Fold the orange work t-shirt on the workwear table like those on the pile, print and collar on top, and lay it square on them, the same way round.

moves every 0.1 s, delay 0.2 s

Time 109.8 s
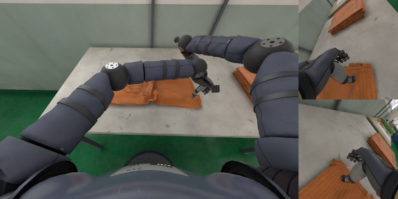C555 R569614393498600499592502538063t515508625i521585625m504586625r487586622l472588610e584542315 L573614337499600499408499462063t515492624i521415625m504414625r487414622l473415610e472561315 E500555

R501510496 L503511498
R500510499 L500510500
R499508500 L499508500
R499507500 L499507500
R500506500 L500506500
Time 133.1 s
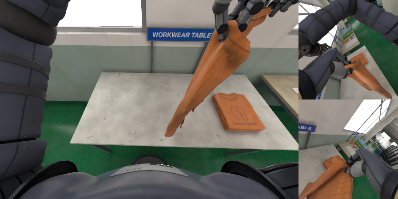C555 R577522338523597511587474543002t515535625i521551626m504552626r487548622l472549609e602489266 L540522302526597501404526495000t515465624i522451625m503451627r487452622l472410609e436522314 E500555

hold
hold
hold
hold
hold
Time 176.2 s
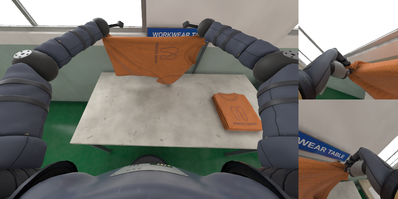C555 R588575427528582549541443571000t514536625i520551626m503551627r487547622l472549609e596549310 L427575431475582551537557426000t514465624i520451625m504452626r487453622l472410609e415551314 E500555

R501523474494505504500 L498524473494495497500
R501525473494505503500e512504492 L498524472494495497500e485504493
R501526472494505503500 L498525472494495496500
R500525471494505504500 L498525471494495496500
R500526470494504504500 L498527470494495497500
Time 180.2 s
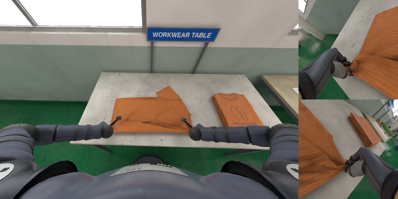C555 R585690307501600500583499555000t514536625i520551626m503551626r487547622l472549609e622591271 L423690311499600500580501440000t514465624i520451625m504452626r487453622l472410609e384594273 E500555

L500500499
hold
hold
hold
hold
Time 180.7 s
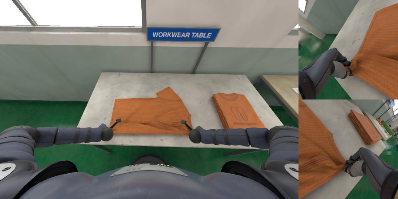C555 R585692304500600500584500555000t514536625i520551626m503551626r487547622l472549609e621592270 L423692309499600501580501440000t514465624i520451625m504452626r487453622l472410609e384595272 E500555

R500499497 L500500498499500499500
R499499495499500499500e499499503 L501500495
R499500493 L501501493
R499500493 L500501492e500499501
R500501491 L499500492
R501501491 L499500492
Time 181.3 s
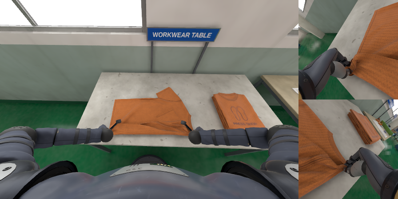C555 R585692302501600499584500555000t514536625i520551626m503551626r487547622l472549609e621592271 L424693307500600500580500440000t514465624i520451625m504452626r487453622l472410609e384595272 E500555

R501501490 L499501490
R500501490 L500502490
R499502491 L500502491
R500502492 L500502492
R500502492 L499502492
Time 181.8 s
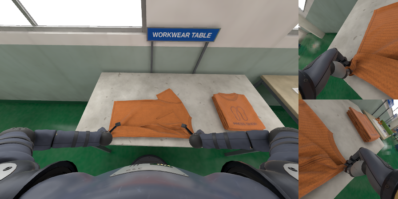C555 R585693298501600499584500555000t514536625i520551626m503551626r487547622l472549609e622593269 L423693302500600500580500440000t514465624i520451625m504452626r487453622l472410609e383595271 E500555

R500502492 L499502492
R500502493 L500502492
R500501494 L500502494
L500502496
hold
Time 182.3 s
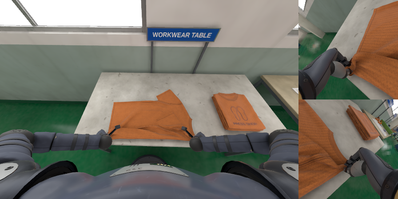C555 R585694294501600500584500555000t514536625i520551626m503551626r487547622l472549609e622594268 L423694298500600500580500440000t514465624i520451625m504452626r487453622l472410609e383596269 E500555

hold
hold
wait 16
Le499503493
Le498508483
Le498511477
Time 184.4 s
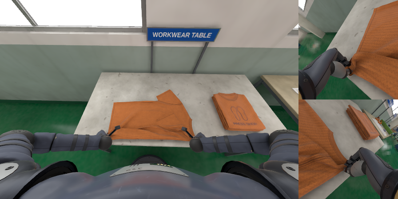C555 R585694293501600499584500555000t514536625i520551626m503551626r487547622l472549609e622594267 L423694298500600500580500440000t514465624i520451625m504452626r487453622l472410609e383596268 E500555

Le498512475
Le500512474
Le501512474
Le503512475
Le504512475
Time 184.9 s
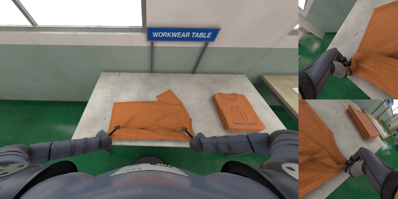C555 R585694293501600499584500555000t514536625i520551626m503551626r487547622l472549609e622594267 L423694298500600500580500440000t514465624i520451625m504452626r487453622l472410609e382601257 E500555

Le506512474
Le508513473
Le510513473
Le512513472
Le514513472
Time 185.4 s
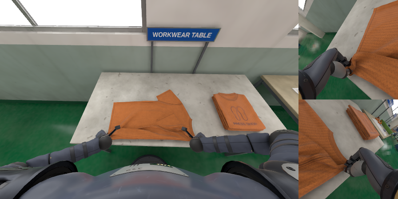C555 R585694293501600499584500555000t514536625i520551626m503551626r487547622l472549609e622594267 L423694298500600500580500440000t514465624i520451625m504452626r487453622l472410609e384608244 E500555

L500501499e516514472
Le519514472
Le522514471
Le525514472
Le527514472
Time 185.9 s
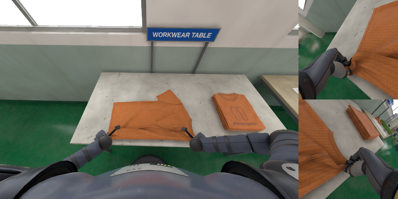C555 R585694293501600499584500555000t514536625i520551626m503551626r487547622l472549609e622594267 L423694298500600500580499440000t514465624i520451625m504452626r487453622l472410609e392615229 E500555

Le530514473
Le534513475
Le537512477
Le539511479
R500500499500499500500 L499500499e535508483
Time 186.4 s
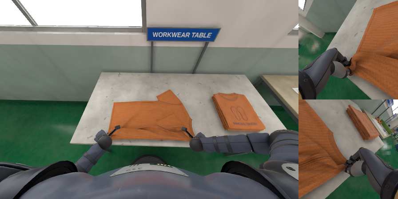C555 R585694293501600499584500555000t514536625i520551626m503551626r487547622l472549609e622594267 L423694298501600500580499440000t514465624i520451625m504452626r487453622l472410609e406622215 E500555

R500498500500497500500 L499498500500504500500e517502490
R500496500500496500500 L500496500500508500500e498497495
R500494501500495500500 L499495501500509501500e488495497
R500493501500494500500 L499494501500510501500
R500493501500493500500 L499493501500511500500
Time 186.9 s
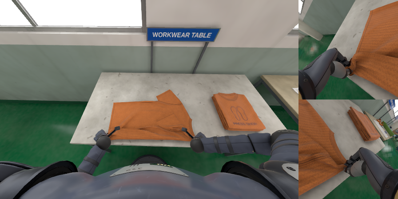C555 R584693293500600499581500558000t514536625i520551626m503551626r487547622l472549609e622593267 L423693298501600500575499434000t514465624i520451625m504452626r487453622l472410609e418624207 E500555

R500493501500493500500 L500492501500512500500
R500493501500493500500 L500492501500513500500
R500492501500492500500e505491500 L500492502500514500500
R500491502501491500500e505490500 L500492502500514500500
R500491503500491500500 L500492501500515500500
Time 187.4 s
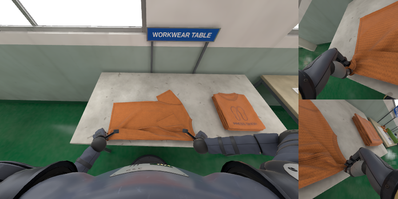C555 R584689294501600499573500569000t514536625i520551626m503551626r487547622l472549609e625589266 L423689299500600500559500419000t514465624i520451625m504452626r487453622l472410609e409620207 E500555

R500492502500491500500 L500491501500516500500
R500492502500491500500 L500491502500516500500
R500491502500491500500 L500491503500516499500
R500491503500490500500 L500491503500517499500
R500491503500490500500 L500491503500517500500e472479514
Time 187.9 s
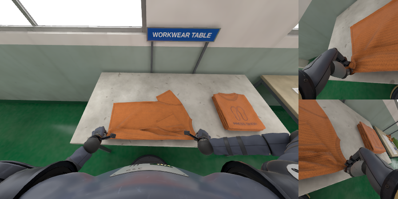C555 R584685295501600500560500580000t514536625i520551626m503551626r487547622l472549609e628584265 L424685300500600500534500406000t514465625i520451625m504452626r487453622l472410609e396612209 E500555

R500492502500490500500 L500491503500517500500
R500492502500490501500 L500491503500518500500
R500491503500489501500 L500491503500518500500
R500491503500489500500 L500491504500518500500
R500492503500490500500 L501492504500518500500
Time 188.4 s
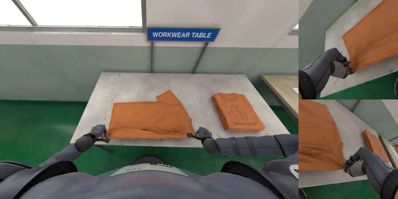C555 R584680297500600500543500590000t514536625i520551626m503551626r487547622l472549609e632579262 L424680301500600499502499400000t514465625i520451625m504452626r487453622l472410609e382601216 E500555

R500492503500490500500 L500492504500517500500
R501492503500490500500 L500492504500517500500
R501493504501490500500 L500493504500517500500
R500493503500490500500 L500493504500517500500
R500493503500490500500 L500493504500517499500
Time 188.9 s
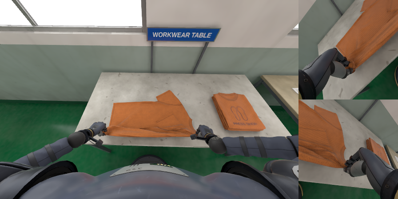C555 R584675299500600500525500597000t515536625i520551626m503551626r487547622l472549609e635573258 L425676303499600500469499405000t515465625i520451625m504452626r487453622l472410609e372589226 E500555

R500493503500491500500 L500493504500516499500
R500494503500491500500 L499494504500515500500
R501495503500491500500 L500494504500515500500
R501495503500492501500 L500494503500515500500
R500495503500492501500 L500494503500514500500
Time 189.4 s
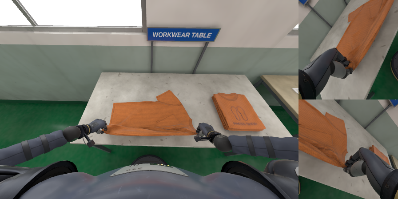C555 R584672300500600500507500600000t515536625i520551626m503551626r487547622l472549609e637569254 L425672305500600500443500418000t515465625i520451625m504452626r487453622l472410609e367578237 E500555

R500495503500493500500 L500495504500513500500
R500495503500493500500 L500495504500512500500
R500496503500493500500 L500496503500511500500
R500497502500494500500 L500497503500510500500
R500497502500495500500 L500497502500510500500
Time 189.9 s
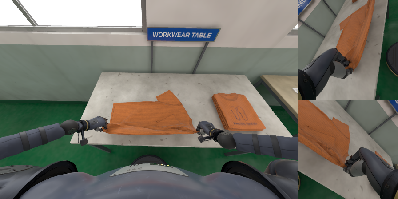C555 R584670302500600500493500600000t515536625i520551626m503551626r487547622l472549609e638565252 L426670307500600500424500434000t515465625i520451625m504452626r487453622l472410609e365573245 E500555

R501497502501496500500 L500497502500508500500
L500498501
R500499500500499500500
hold
hold
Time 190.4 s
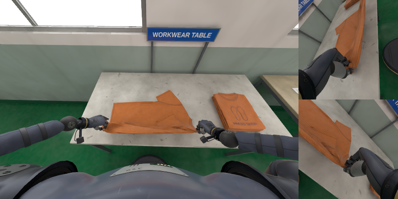C555 R584668303500600500486500599000t515536625i520551626m503551626r487547622l472549609e638564250 L426668308500600500417500444000t515465625i520451625m504452626r487453622l472410609e366572247 E500555

hold
hold
hold
L500500500500501500500
hold
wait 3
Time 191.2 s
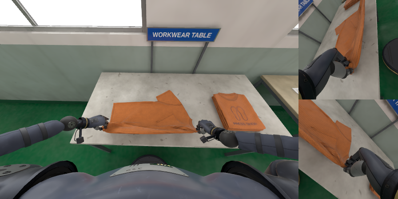C555 R584668303500600500485500599000t515536625i520551626m503551626r487547622l472549609e638564250 L426669308500600500416500445000t515465625i520451625m504452626r487453622l472410609e366573247 E500555

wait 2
R501504498e499500505 L500503498
R501508496 L500507496
R500510496 L499510495
R500511495 L499511494
R500512494 L499513494
R501514493 L499514494
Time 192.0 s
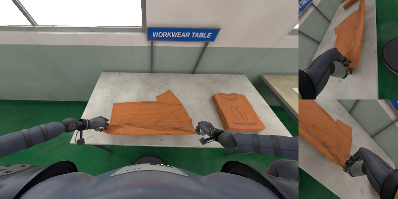C555 R584672302500600500485500599000t515536625i520551626m503551626r487547622l472549609e638565252 L426672306500600500416500445000t515465625i520451625m504452626r487453622l472410609e366574247 E500555

R501515493 L500515493
R500515493 L500515492
R500515493 L499515492
R500516493 L499516493
R501516493 L500516493
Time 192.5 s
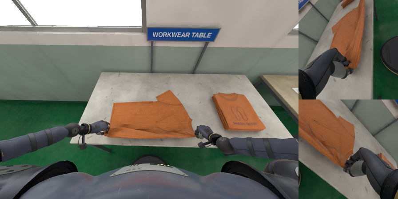C555 R584680298500600500485500599000t515536625i520551626m503551626r487547622l472549609e636569255 L426680302500600500416500445000t515465625i520451625m504452626r487453622l472410609e367578246 E500555

R500515493 L500515493
R500515493 L499515492
R501515493 L499514493
R500513494 L499513494
R500511495 L500512494e503506502
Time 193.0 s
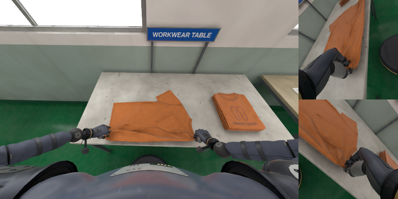C555 R584687295500600500485500599000t515536625i520551626m503551626r487547622l472549609e634575257 L426687299500600500416500445000t515465625i520451625m504452626r487453622l472410609e369582246 E500555

R500510495 L500510495
R501508496 L499508497
R501505498 L499505497
hold
hold
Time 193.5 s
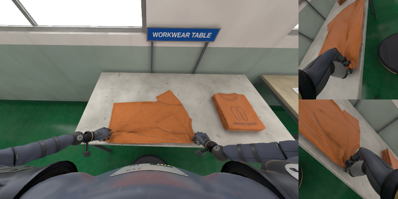C555 R584694292500600500485500599000t515536625i520551626m503551626r487547622l472549609e633579258 L425694296500600500416500445000t515466625i520451625m504452626r487453622l472410609e370586246 E500555

L500501500
hold
R500500499
Rt502521493m501494497r500501500l500501501 Lt502482494i500510496m501505497l500501500
Rt501510496i501498499m501503499r499508501l498509502 L500501499500499500500t501491496i501499500m500496499r500496500l499500500
R500500499t500492499i501516502m500514500r499521501l498521502 L499502499t500507499i501483502m500478502r498475503l500506501
R500500498t500480499i500524500m500524499r498528500l501527500 L499501498t500517500i501473501m500469502r500474501l500506500
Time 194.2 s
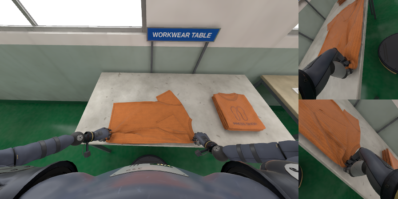C555 R584694292500600500485500599000t515536625i520551626m504551626r487547622l472549609e633580258 L425694296500600500417500445000t515466625i520451625m504452626r487453622l472411609e370586246 E500555

R501500498t500477500i499522500m500521500r500522500l502520499 L498500498t500521501i500474499m500476500r500479499l501508500
R503499497t500485500i500515498m500514499r502511499 L497500498t500514501i500479497m501487498r500487498
R504499496t500495500i500506499r502505499l501505499 L497500497t500505500i500490498r501493499
R504499496r501502499 L496499496i500499500m500499500
R505498496 L494498496i500503501m500501500
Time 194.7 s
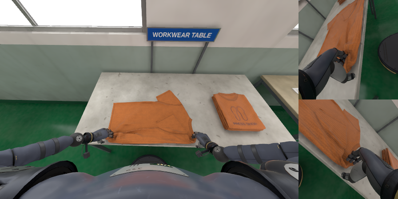C555 R585694290500600500485500599046t515516624i521576626m504577625r487577622l472578610e633579257 L424694295500600500417500444049t515484625i521420625m504422626r487424622l473419609e370586245 E500555

R507497495e502495498 L492497495
R509495495m500499500 L491494496i500502500
R510491497 L490491497
R511487498 L489487498
R511481499 L488481500
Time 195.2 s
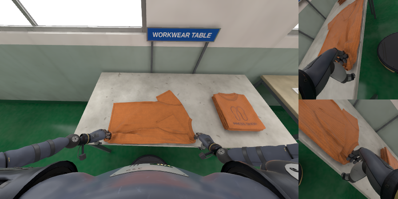C555 R589692288500600500485500599047t515516624i521577625m504578625r487578622l472580609e634577255 L420692292500600500417500444048t515484624i521422625m504422626r488421622l473419609e369584242 E500555

R511476502 L489476502
R511472505 L490472505
R509469509 L491470510
R507470513 L493470514
R505472517 L496472518
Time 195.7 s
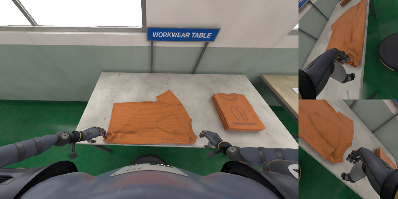C555 R595680289500600500485500599047t515516624i521577625m504577625r487578622l472580609e638566247 L415680294500600500417500444047t515484625i521422625m504422626r488421622l473419609e365573240 E500555

R503477520 L498477521
R502483521 L500483520
R501491513 L500491512
R500497504 L500497504
hold
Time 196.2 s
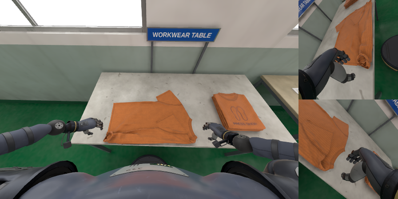C555 R597667299500600500485500599047t515516624i521577625m504577625r487578622l472580609e640558241 L413668303500600500417500444047t515484625i521422625m504422626r488421622l473419609e364565242 E500555

R500500499
hold
hold
hold
L500501500
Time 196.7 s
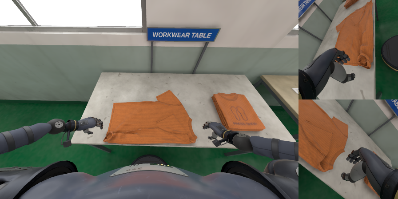C555 R597667299500600500485500599047t515516624i521577625m504577625r487578622l472580609e640558241 L413667304500600500417500444047t515484625i521422625m504422626r488421622l473419609e364565242 E500555

hold
hold
R499499501 L501499501
R497494507500499500500 L501495505500498500500
R495489513500498500500 L502489509500497500500
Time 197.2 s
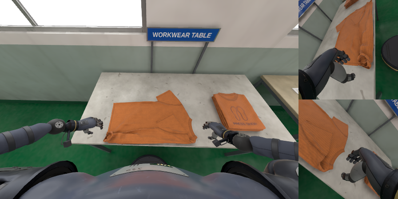C555 R597667299500600500485500599047t515516624i521577625m504577625r487578622l472580609e640558241 L413668304500600500417500444047t515484625i521422625m504422626r488421622l473419609e364566242 E500555

R494485518500498500500 L502486512500496500500
R493483521500497500500 L502484514500495500500
R491482524500496500500 L503483516500494500500
R489481526500496500500 L503482518500494500500
R488480529500496500500 L504481519500494500500
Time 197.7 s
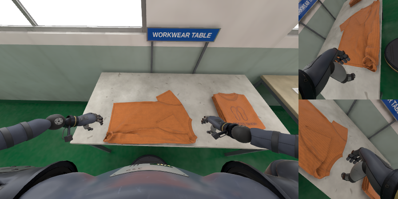C555 R594660308500600500481500598047t515516624i521577625m504577625r487578622l472580609e640557241 L414661310500600500421500438047t515484625i521422625m504422626r488421622l473419609e364564243 E500555

R488480531500496500500 L504481520499493500500
R487480534500496500500 L504481522500493500500
R485480536500496500500e496502526 L504481523500493500500
R484481537499495500500e494500531 L505481524500492500500
R483481539500495499500 L505482526500492500500
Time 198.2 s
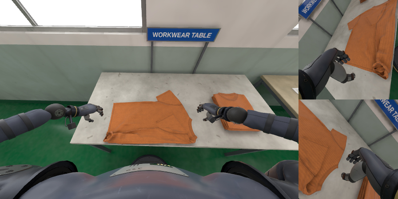C555 R587649324500600500473500596047t515516624i521577625m504577625r487578622l472580609e639559248 L416651321500600499429499429047t515484625i521422625m504422626r488421622l473419609e364564244 E500555

R482482541500496500500 L505483526500492500500
R481483543500496500500 L505483527500492500500e504510514
R480484544500495500500 L505484527500492501500e505511516
R479485545500495500500 L505484528500492501500
R479486546500495500500 L506486528500492500500
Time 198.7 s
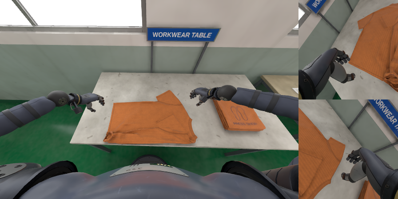C555 R579640344500600499466501594047t515516624i521577625m504577625r487578622l472580609e635558266 L419642333500600499440499420047t515484625i521422625m504422626r488421622l473419609e365570250 E500555

R478487546500495500500 L505487528500492500500
R478489546500496500500e474496537 L505488528500492500500
R478490545501496500500e471497536 L505489528500493500500
R478491545501496499500 L506491527500493500500
R479493544500496499500 L506492526500493500500
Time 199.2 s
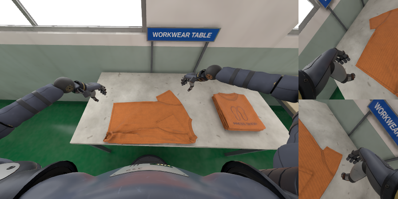C555 R566633372500600498457502590047t515516624i521577625m504577625r487578622l472580609e622557288 L422634350500600498454498411047t515484625i521422625m504422626r488421622l473419609e370578260 E500555

R480495542500496500500 L505493525500494501500
R480495540501496500500 L504493524500494501500
R482496537501497500500 L505494522500494500500
R483496535501497500500 L505495520501495500500
R485497531500498500500 L504497518501496500500
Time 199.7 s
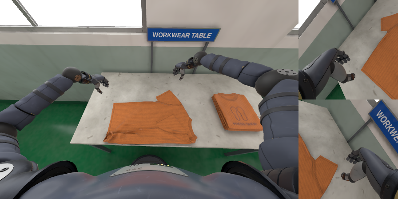C555 R554630395501600498450502586047t515516624i521577625m504577625r487578622l472580609e603560305 L425630364499600498465498406047t515484625i521422625m504422626r488421622l473419609e377584271 E500555

R487498526500498499500 L503497515500496500500
R493499516 L501498508
hold
L501500499
hold
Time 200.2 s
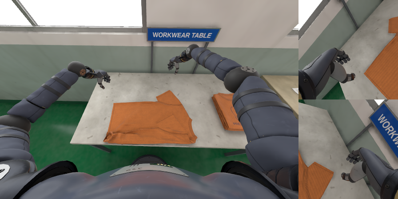C555 R548629407502600498446503584047t515516624i521577625m504577625r487578622l472580609e583565314 L426629371500600498471498404047t515484625i521422625m504422626r488421622l473419609e382586278 E500555

hold
hold
R499500501
hold
R500499500
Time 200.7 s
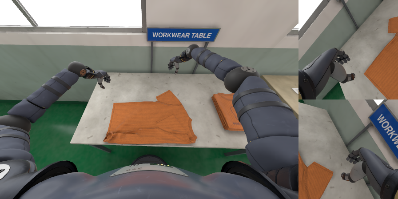C555 R548629408502600498447502585047t515516624i521577625m504577625r487578622l472580609e583565314 L426629372499600498471498404047t515484625i521422625m504422626r488421622l473419609e382586279 E500555

hold
hold
hold
R500501500e501499500 L500501500e500502500
R500505500e501503500 L500504500e500506500
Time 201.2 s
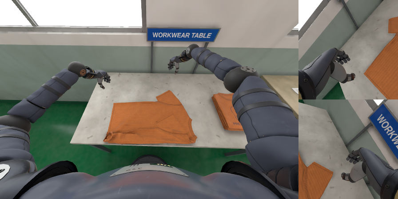C555 R548629408502600498447502585047t515516624i521577625m504577625r487578622l472580609e583565315 L426629372500600498471498404047t515484625i521422625m504422626r488421622l473419609e382586279 E500555

R501510500e501510500 L500509500e500510500
R500516500e500516500 L500515500e500515500
R500521500e500519500 L500521500e500519500
R500525500e499523500 L500525500e500522500
R500526500e499525500 L500526500e501524499
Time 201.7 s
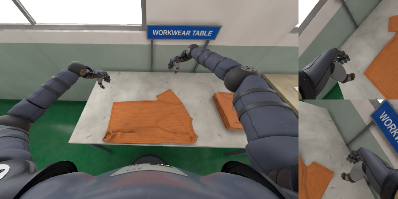C555 R548629408502600498447502585047t515516624i521577625m504577625r487578622l472580609e583563315 L426629372500600498471498404047t515484625i521422625m504422626r488421622l473419609e382585279 E500555

R500524500e500523500 L500524500e501523499
R500520500e501521500 L500520500e500521500
R500521500e501521500 L500521500e500521500
R500522500e500522500 L500522500e500522500
R500522500e500522500 L500522500e500522500
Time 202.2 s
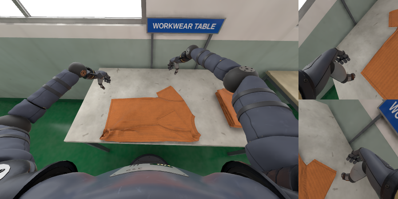C555 R548630408502600498447502585047t515516624i521577625m504577625r487578622l472580609e582564315 L426630372500600498471498404047t515484625i521422625m504422626r488421622l473419609e382585279 E500555

R500521500e501522500 L500521500e500522500
R500521500e501522500 L500521499e500522500
R500522500e501523500 L500522499e500523499
R500522499e501522500 L500522500e500523500
R500522499e501522500 L500522500e500522500
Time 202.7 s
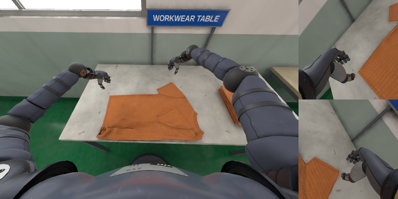C555 R548630408502600498447502585047t515516624i521577625m504577625r487578622l472580609e582564315 L426630371500600498471498404047t515484625i521422625m504422626r488421622l473419609e382585279 E500555

R500522500e500522500 L500522500e500522500
R500523500e500523500 L500522500e500522500
R500523500e500523500 L501522500e500523500
R500522500e500522500 L501522500e500522500
R500519500e501520500 L500519500e500521500
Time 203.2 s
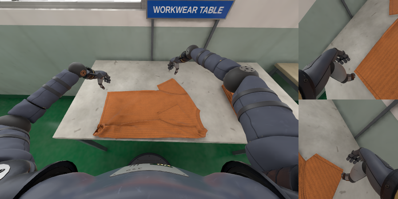C555 R548630408502600498447502585047t515516624i521577625m504577625r487578622l472580609e582564315 L426630372500600498471498404047t515484625i521422625m504422626r488421622l473419609e382585279 E500555

R500514500e502517500 L499514500e499519500
R501508500e502511500 L500509499e499512500
hold
R500500500
hold
